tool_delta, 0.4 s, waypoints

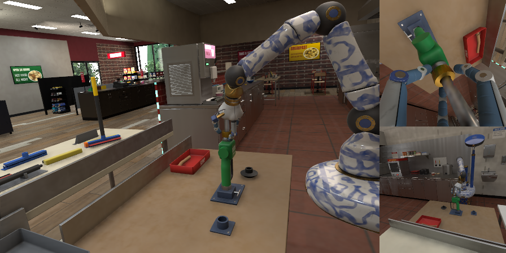R 134 261 924, -8 90 43, -17 -44 88, 51, tips 0 -33 147, 29 17 147, -29 17 146. Base. Camera 527, -2 24 97, 100 8 0

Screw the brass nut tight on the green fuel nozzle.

R500500500500500500477t500507499i491495498m510495499 B500500500
